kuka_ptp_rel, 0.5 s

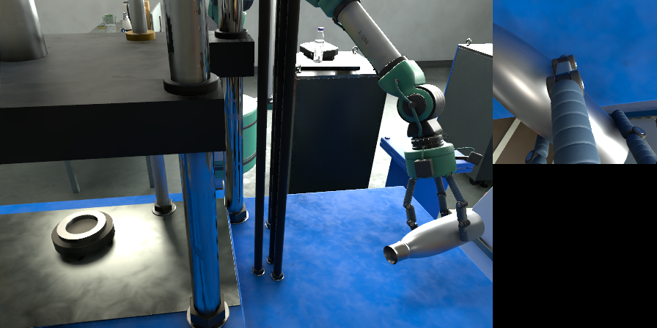R joints -31 24 39 64 -13 27 114, 856 459 97, 43 14 -89, -85 -25 -46, 95. Torso joints 163. Camera 1440 -71 644, -86 12 -49, 13 99 0

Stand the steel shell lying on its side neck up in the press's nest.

PTP_REL {A1 0.67, A2 -0.71, A3 -0.76, A4 1.35, A5 5.24, A6 -0.35, A7 -10.13}
GRIP(89.6)
